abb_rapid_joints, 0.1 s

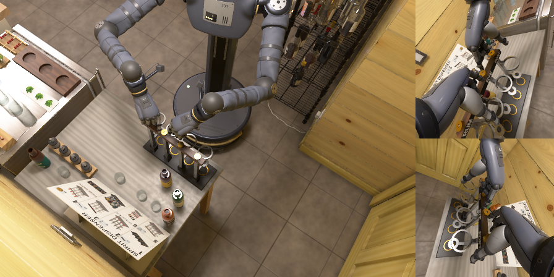R joints 70 36 -57 92 72 -74 2, 607 -121 288, 0 0 -100, 70 71 0, 72, tips 15 -12 123, 10 105 123, 6 43 74, -10 40 66, -21 39 60. L joints 64 9 -39 75 59 -87 -17, 623 -1 288, 0 0 -100, -48 88 0, 68, tips 15 12 123, 16 -98 126, 6 -44 74, -10 -40 66, -21 -39 60. Torso joints 739. Base. Camera 1161 194 1463, -41 -7 -91, -26 96 4
T_ROB_R: MoveAbsJ [70.4,36.5,-56.8,91.6,72.4,-73.9,1.8], vmax, fine, tool0;
T_ROB_R: g_MoveTo 71.5;
T_ROB_R: Set_thumb [15.3,-12.4,123.0];
T_ROB_R: Set_index [10.3,104.9,123.0];
T_ROB_R: Set_middle [5.9,43.5,74.4];
T_ROB_R: Set_ring [-9.6,40.3,66.1];
T_ROB_R: Set_little [-21.1,38.8,59.9];
T_ROB_L: MoveAbsJ [64.4,8.9,-38.9,74.9,58.8,-86.7,-17.3], vmax, fine, tool0;
T_ROB_L: g_MoveTo 67.9;
T_ROB_L: Set_thumb [15.1,12.2,123.0];
T_ROB_L: Set_index [15.7,-97.6,126.2];
T_ROB_L: Set_middle [6.3,-43.7,74.2];
T_ROB_L: Set_ring [-10.0,-40.0,66.3];
T_ROB_L: Set_little [-21.0,-38.7,60.0];
Set_torso [739.3];
Set_base [0.0,0.0,0.0];

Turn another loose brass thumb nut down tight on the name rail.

T_ROB_R: MoveAbsJ [70.9,36.1,-58.1,93.4,72.7,-73.7,3.5], vmax, fine, tool0;
T_ROB_R: g_MoveTo 71.2;
T_ROB_R: Set_thumb [15.3,-12.4,123.3];
T_ROB_R: Set_index [18.1,103.8,124.6];
T_ROB_R: Set_middle [5.8,43.7,73.8];
T_ROB_R: Set_ring [-9.7,40.3,66.2];
T_ROB_R: Set_little [-21.6,38.9,59.3];
T_ROB_L: MoveAbsJ [65.6,7.1,-39.4,71.5,58.2,-85.4,-18.0], vmax, fine, tool0;
T_ROB_L: g_MoveTo 72.2;
T_ROB_L: Set_thumb [15.0,12.0,123.1];
T_ROB_L: Set_index [14.6,-109.9,121.5];
T_ROB_L: Set_middle [6.3,-43.8,75.0];
T_ROB_L: Set_ring [-10.1,-40.0,66.2];
T_ROB_L: Set_little [-21.0,-38.5,60.3];
